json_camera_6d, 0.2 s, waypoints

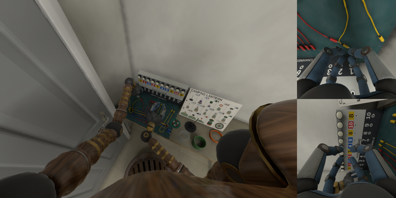R 106 59 853, 44 -73 52, -64 16 76, 36, tips 0 -28 179, 28 0 179, 0 28 178, -27 0 179. L -113 -60 1117, 18 30 94, -95 31 8, 22, tips 0 21 179, 20 0 179, 0 -21 179, -21 0 179. Base. Head -10 54. Camera 946, 0 -58 -81
{"right": {"position": [0.106, 0.059, 0.853], "rotation": [0.637, 0.660, 0.398, -0.636, 0.159, 0.755], "gripper": 0.036, "thumb": [0.000, -0.028, 0.179], "index": [0.028, 0.000, 0.179], "middle": [0.000, 0.028, 0.178], "ring": [-0.027, 0.000, 0.179]}, "left": {"position": [-0.113, -0.060, 1.117], "rotation": [0.264, 0.903, -0.339, -0.948, 0.307, 0.081], "gripper": 0.022, "thumb": [0.000, 0.021, 0.179], "index": [0.020, 0.000, 0.179], "middle": [0.000, -0.021, 0.179], "ring": [-0.021, 0.000, 0.179]}, "base": [0.000, 0.000, 0.000], "head": [-0.183, 0.948]}

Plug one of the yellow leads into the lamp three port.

{"right": {"position": [0.106, 0.059, 0.853], "rotation": [0.637, 0.661, 0.397, -0.636, 0.159, 0.755], "gripper": 0.036, "thumb": [0.000, -0.028, 0.179], "index": [0.029, -0.001, 0.179], "middle": [-0.001, 0.028, 0.179], "ring": [-0.027, 0.000, 0.179]}, "left": {"position": [-0.113, -0.062, 1.117], "rotation": [0.268, 0.910, -0.317, -0.944, 0.314, 0.104], "gripper": 0.009, "thumb": [0.000, 0.018, 0.177], "index": [0.014, 0.000, 0.176], "middle": [0.000, -0.014, 0.176], "ring": [-0.015, 0.000, 0.176]}, "base": [0.000, 0.000, 0.000], "head": [-0.182, 0.947]}
